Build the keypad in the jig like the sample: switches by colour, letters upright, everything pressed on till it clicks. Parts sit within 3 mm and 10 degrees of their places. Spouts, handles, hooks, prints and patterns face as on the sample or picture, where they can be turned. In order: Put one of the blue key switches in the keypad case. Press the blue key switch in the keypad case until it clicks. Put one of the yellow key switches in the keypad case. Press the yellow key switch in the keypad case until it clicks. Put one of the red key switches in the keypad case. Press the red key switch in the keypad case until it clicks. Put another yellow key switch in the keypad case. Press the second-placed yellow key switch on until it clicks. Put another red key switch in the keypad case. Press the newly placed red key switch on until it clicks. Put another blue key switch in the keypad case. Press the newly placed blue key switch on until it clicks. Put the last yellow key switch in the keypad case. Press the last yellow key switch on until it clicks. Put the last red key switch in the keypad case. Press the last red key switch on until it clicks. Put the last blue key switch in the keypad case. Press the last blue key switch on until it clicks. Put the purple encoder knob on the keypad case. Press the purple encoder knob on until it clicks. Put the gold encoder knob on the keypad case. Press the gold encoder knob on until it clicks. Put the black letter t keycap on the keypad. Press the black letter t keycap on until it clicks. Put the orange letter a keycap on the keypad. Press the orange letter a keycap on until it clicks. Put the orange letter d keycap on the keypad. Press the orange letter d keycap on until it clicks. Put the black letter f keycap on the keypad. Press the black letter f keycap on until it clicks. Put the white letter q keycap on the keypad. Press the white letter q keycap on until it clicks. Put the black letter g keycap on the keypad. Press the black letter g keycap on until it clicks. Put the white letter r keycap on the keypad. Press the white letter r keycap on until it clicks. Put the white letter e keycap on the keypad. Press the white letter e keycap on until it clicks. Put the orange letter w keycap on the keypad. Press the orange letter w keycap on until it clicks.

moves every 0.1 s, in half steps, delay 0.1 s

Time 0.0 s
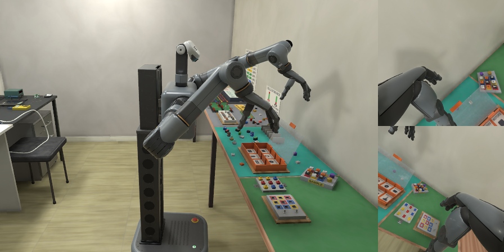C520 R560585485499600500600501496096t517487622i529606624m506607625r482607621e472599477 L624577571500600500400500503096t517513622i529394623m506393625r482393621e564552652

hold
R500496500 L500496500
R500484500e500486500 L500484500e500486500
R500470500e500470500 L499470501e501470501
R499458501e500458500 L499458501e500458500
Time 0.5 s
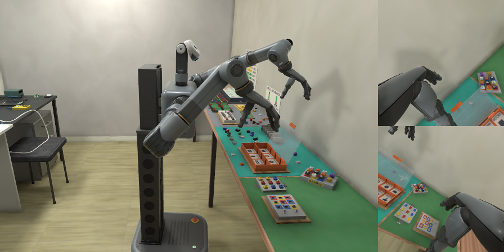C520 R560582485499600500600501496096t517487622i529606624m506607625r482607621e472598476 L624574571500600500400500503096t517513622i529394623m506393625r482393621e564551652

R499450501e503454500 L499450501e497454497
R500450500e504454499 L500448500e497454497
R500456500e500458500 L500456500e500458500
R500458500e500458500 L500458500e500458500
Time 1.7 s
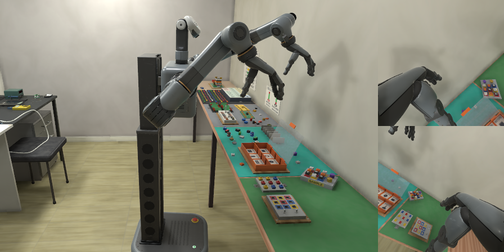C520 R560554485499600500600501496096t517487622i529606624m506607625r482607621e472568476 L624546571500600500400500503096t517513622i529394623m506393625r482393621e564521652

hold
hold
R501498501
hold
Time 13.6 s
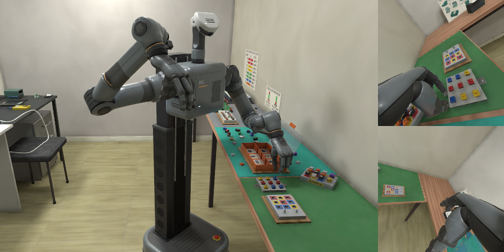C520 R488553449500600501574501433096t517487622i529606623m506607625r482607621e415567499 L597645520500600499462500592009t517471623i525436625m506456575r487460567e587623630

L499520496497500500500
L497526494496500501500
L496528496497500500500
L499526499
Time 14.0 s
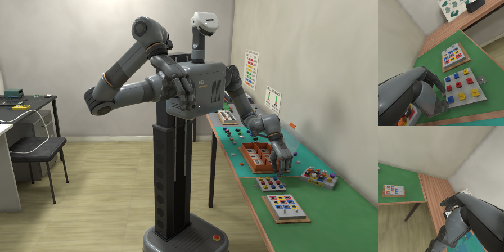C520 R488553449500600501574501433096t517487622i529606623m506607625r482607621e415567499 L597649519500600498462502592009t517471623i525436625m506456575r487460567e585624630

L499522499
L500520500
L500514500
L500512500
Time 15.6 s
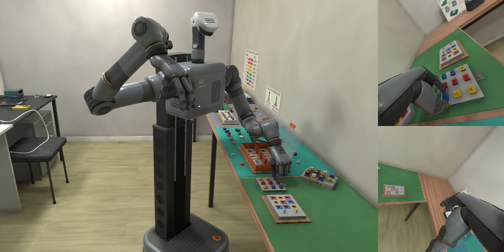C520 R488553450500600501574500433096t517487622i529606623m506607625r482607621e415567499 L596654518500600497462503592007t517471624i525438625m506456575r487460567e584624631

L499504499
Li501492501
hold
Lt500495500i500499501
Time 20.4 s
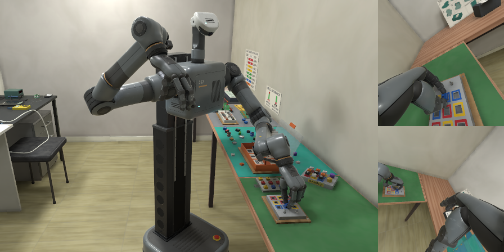C520 R488553450500600501574500433096t517487622i529606623m506607625r482607621e415567499 L591651466500600495459505591001t515466624i525440625m506456568r487459561e589607581

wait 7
Lt502496499i499506498
hold
L503510500
L503508500
L501502501
L501496501
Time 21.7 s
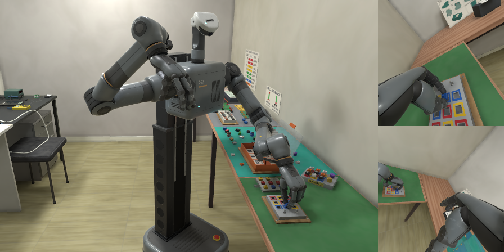C520 R488553450500600501574501433096t517487622i529606623m506607625r482607621e415567499 L591651466500600495459504591002t515466624i525440625m506456568r487459561e589607581

L501492501
L500490500
hold
L500496500
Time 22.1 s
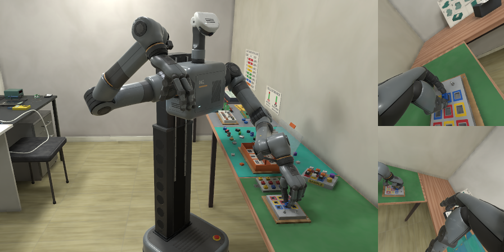C520 R488553449500600501574501433096t517487622i529606623m506607625r482607621e415567499 L591650466500600496459504591002t516467624i525440625m506456568r487459561e589607581

hold
hold
hold
L500502500
L500504500
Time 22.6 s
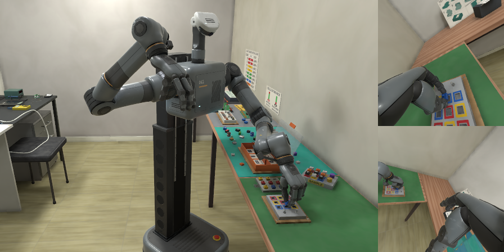C520 R488553449500600501574501433096t517487622i529606623m506607625r482607621e415567499 L591650466500600495459504591002t516467624i525440625m506456568r487459561e589607581

L499508499
L500512497
L500510500
L501506501
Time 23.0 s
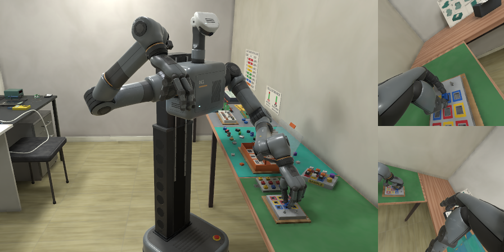C520 R488553449500600501574501433096t517487622i529606623m506607625r482607621e415567499 L591651465500600495459504591002t516467624i525441625m506456568r487459561e589607581

L501508501
hold
hold
hold
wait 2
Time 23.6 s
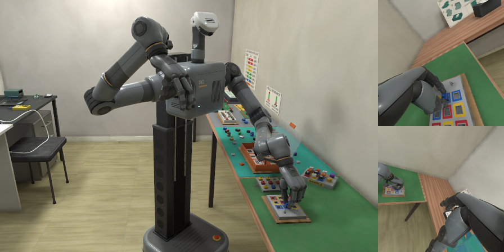C520 R488553450500600501574501433096t517487622i529606623m506607625r482607621e415567499 L591651465500600495459505591002t516467624i525441625m506456568r487459561e589607581

L500504500t501498499i500503499
L500500500503500500500t500501500i500501500
Li500499500
L501498501t500502500i500498500
L501498501t500502500i500498500
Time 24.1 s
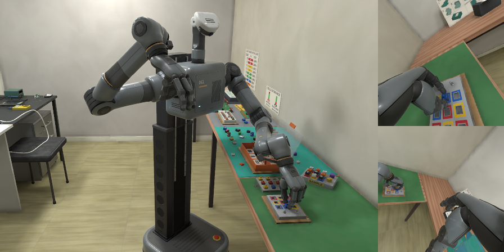C520 R488554449500600501574501433096t517487622i529606623m506607625r482607621e415567499 L591651465500600497459503591004t515468624i525440625m506456568r487459561e589607580

Lt500503500i500497500
Lm500500501r500500501
Lt501502500m500500504r500501503
L499498499503500500500i500499500m500500505r500501505
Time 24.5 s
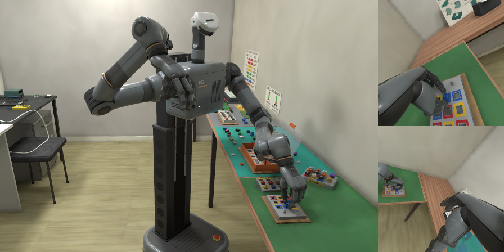C520 R488553449500600501574501433096t517487622i529606623m506607625r482607621e415567499 L591651465500600497459503591008t515471624i525437625m506456568r487459561e589607580

L499492499504500502500t501500500m500500505
L500478500507500502500r500500503
L500468503511500500500
L497474514514500501500
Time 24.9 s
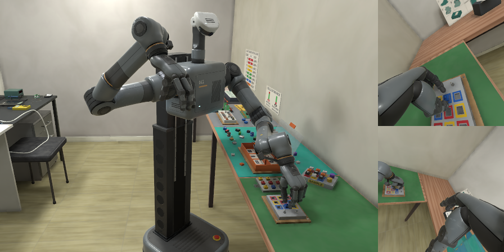C520 R488553449500600501574501433096t517487622i529606623m506607625r482607621e415567499 L591649465500600500459500591009t516472624i525436625m506456574r487460566e589605579

L495488527513500502500
L498498521508500500500
L500500508
hold
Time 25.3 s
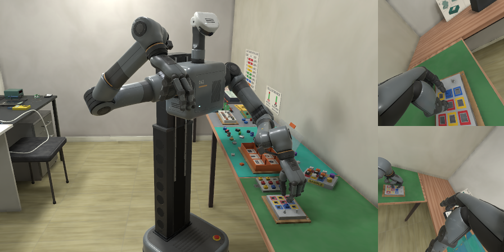C520 R488553449500600501574501433096t517487622i529606623m506607625r482607621e415567499 L590645469499600508459492591009t516472624i525436625m506456574r487459566e590604578

hold
L500510500503500500500
L500518500504500502500
L500524500
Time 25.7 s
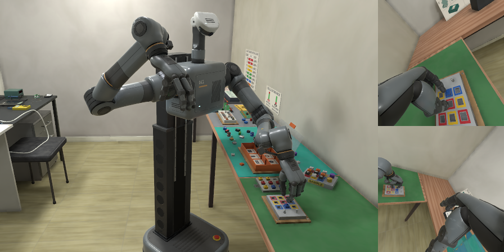C520 R488553449500600501574501433096t517487622i529606623m506607625r482607621e415567499 L590646470499600509459491591009t516472624i525436625m506456574r487459566e590604578

L500526500
L500532503
L498536504i500496501
L500536506
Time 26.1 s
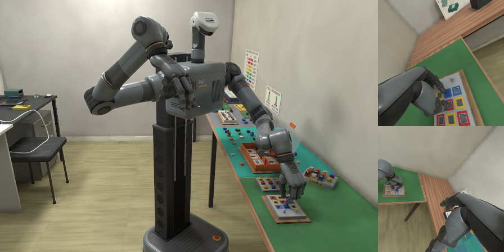C520 R488553450500600500574500433096t517487622i529606623m506607625r482607621e415567499 L590648469499600508459492591007t516472624i525441623m506456574r487459566e589604577

L498534507i501492503
L498520507e504500502
L498506507i501490504
L500492506i501490504
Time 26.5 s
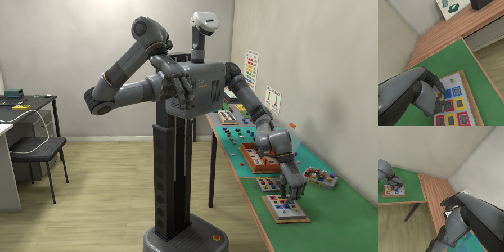C520 R488553450500600500574500433096t517487622i529606623m506607625r482607621e415567499 L590648469499600508459492591007t516472624i525440623m506456574r487459566e589604578

L500484503i501491503
L500484500
Li500503499
Li499505498
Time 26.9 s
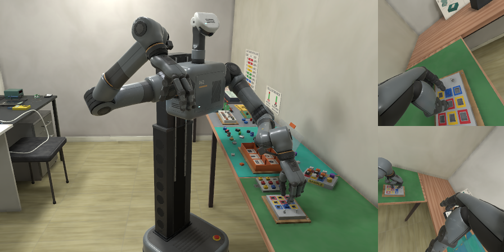C520 R488554449500600501574501433096t517487622i529606623m506607625r482607621e415567499 L590646469499599510459490591012t516472624i526430627m506456574r487459566e590603577

hold
Li500502499
hold
L500498503
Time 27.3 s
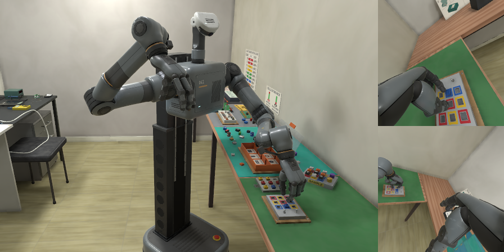C520 R488553449500600501574501433096t517487622i529606623m506607625r482607621e415567499 L590645470499599510459490591009t516472624i525435625m506456574r487459566e590603577

L498496513
L494492529497500500500e520508531
L489492553496500498500e530518554
L485494576494502500500e528530572
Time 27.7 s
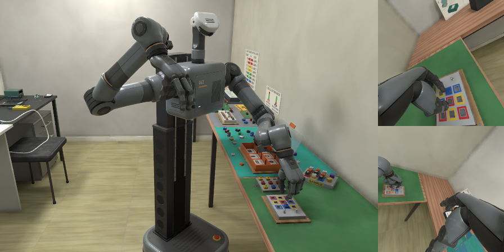C520 R488554449500600501574501433096t517487622i529606623m506607625r482607621e415567499 L589644472499600509459491591009t516472624i525436625m506456574r487459566e592604580

L480496591494502500500e522538589
L477500600493502498500e516536597
L477506602493502498500
L477510600493502501500
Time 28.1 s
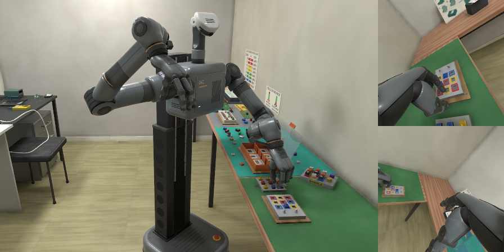C520 R488553449500600501574501433096t517487622i529606623m506607625r482607621e415567499 L585644491500600504460496592009t516472624i525436625m506456574r487459566e597611599

L479514595494502500500
L481516583494502500500
L484518566
L490522545497500500500
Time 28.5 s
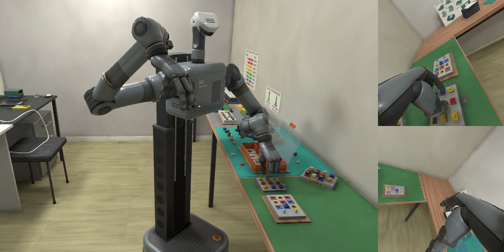C520 R488553449500600501574501433096t517487622i529606623m506607625r482607621e415567499 L581646511500600498462502592009t516472624i525436625m506456574r487459566e597616621

L495524524
L497524508
L500526503
L500520500
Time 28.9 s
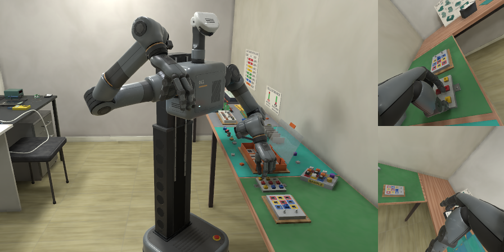C520 R488553449500600501574501433096t517487622i529606623m506607625r482607621e415567499 L579651518500600497462503592009t516472624i525436625m506456574r487459566e595618628

L500514500
L501508501
Li500499500
hold
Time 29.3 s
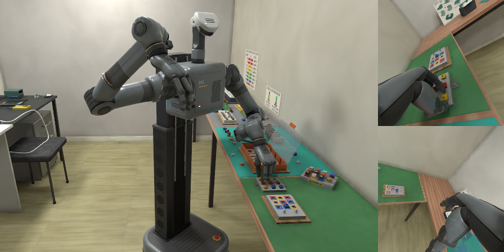C520 R488553450500600501574501433096t517487622i529606623m506607625r482607621e415567499 L579655518500600497462503592009t516472624i525437625m506456574r487459566e594618629

hold
L499502501500502500500
L497502503i500498501
Le506496500
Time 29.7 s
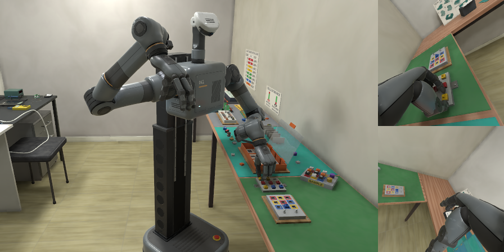C520 R488553449500600501574501433096t517487622i529606623m506607625r482607621e415567499 L579655518500600497462503592008t516472624i525437624m506456574r487459566e594618629

hold
hold
Lt501496500i500503500
Lt500494500i499505500
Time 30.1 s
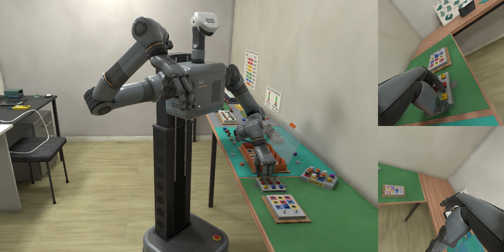C520 R488553449500600501574501433096t517487622i529606623m506607625r482607621e415567499 L579655518500600497462503593009t516472624i525436625m506456574r487459566e595617629

Li499506500
L501502501501500499500t500495500i499507500
Lt501498499i500504499
L500504500t501494498i500506497m500500499r500500499
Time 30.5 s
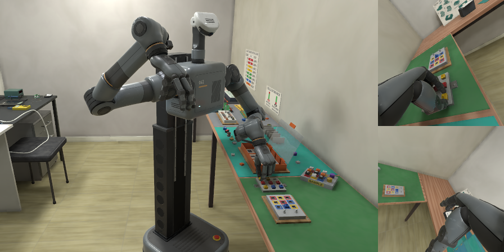C520 R488553449500600501574501433096t517487622i529606623m506607625r482607621e415567499 L579654518500600497462503593003t516468624i525440626m506456574r487459566e595617629

Lm500500497r500500497
Lt501493498i500506498
Lm500500497r500500497
L500494500m500500497r500500497
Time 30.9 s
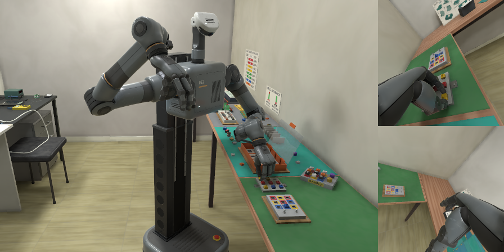C520 R488553450500600501574501433096t517487622i529606623m506607625r482607621e415567499 L579655518501600497462503593002t516467624i525441625m506456572r487459564e595617629

L500486500
L500472497
L502462493
L502464476
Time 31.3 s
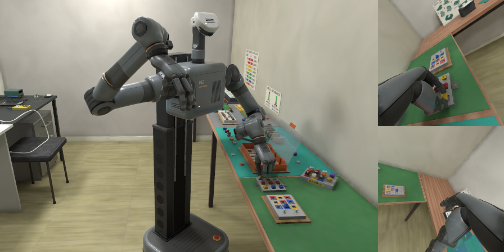C520 R488553449500600501574501433096t517487622i529606623m506607625r482607621e415567499 L579650518501600497462503593002t516467623i525441625m506456569r487459561e596617628

L505472455
L507482431500498500500
L509488413
L510494404499498501500
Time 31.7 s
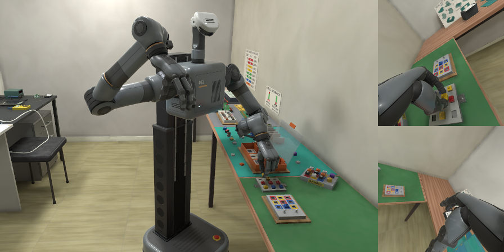C520 R488553450500600501574501433096t517487622i529606623m506607625r482607621e415567499 L580645506501600497462503592002t516467623i525441625m506456569r487459561e596616613

L510496401499498501500
L508500403500498500500
L508504408500496500500e487474417
L506508421e487476433
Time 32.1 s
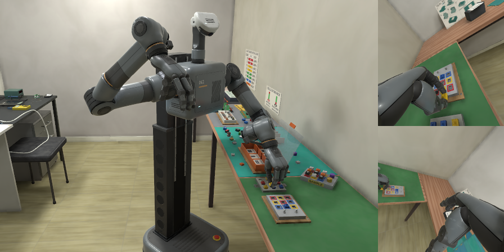C520 R488553449500600501574501433096t517487622i529606623m506607625r482607621e415567499 L582645485500600498460502592002t516467623i525441625m506456569r487459561e594612593

L506510438
L505514461
L504516480
L502516493
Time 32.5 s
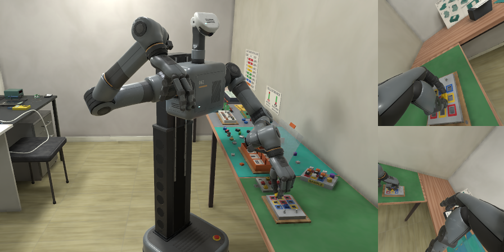C520 R488554449500600501574501433096t517487622i529606623m506607625r482607621e415567499 L583647473500600498459502591002t516467623i525441625m506456569r487459561e591609585

L499510499
hold
hold
hold
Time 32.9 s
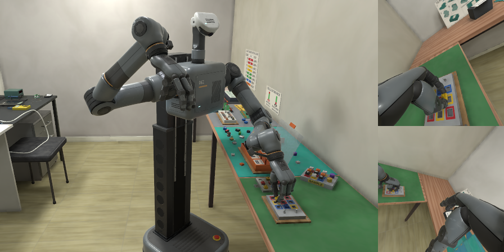C520 R488553449500600501574501433096t517487622i529606623m506607625r482607621e415567499 L583649472500600497459503591002t516467623i525441625m506456569r487459561e591609585

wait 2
L499504501500498500500
L496508501500496500500
L496510501
L497512500
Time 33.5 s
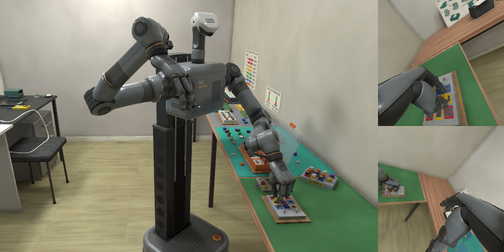C520 R488553449500600501574501433096t517487622i529606623m506607625r482607621e415567499 L583650472500600497457503590002t516467623i525441625m506456569r487459561e590610585

L500512500
L500510500
hold
hold
